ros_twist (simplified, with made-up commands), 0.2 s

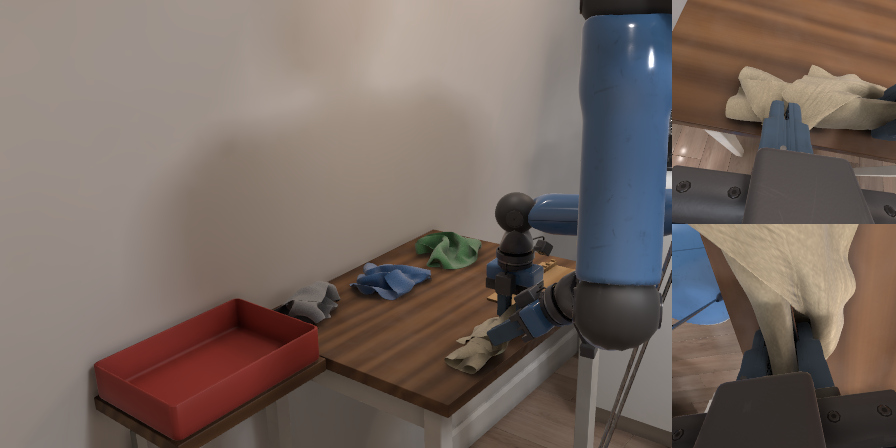R 388 -52 16, 0 0 -100, 100 8 0, 25. L 340 74 59, 79 7 -62, 8 -100 0, 3. Base. Camera -336 1121 702, 67 -66 -33, -71 -70 -5

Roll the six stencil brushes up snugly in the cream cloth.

right_twist: {linear: {x: 0.000, y: 0.000, z: 0.000}, angular: {x: 0.00, y: 0.00, z: 0.00}}
right_gripper: {position: 0.023}
left_twist: {linear: {x: -0.005, y: 0.000, z: -0.003}, angular: {x: 0.00, y: 0.00, z: 0.00}}
left_gripper: {position: 0.003}
cmd_vel: {linear: {x: 0.000, y: 0.000}, angular: {z: 0.00}}
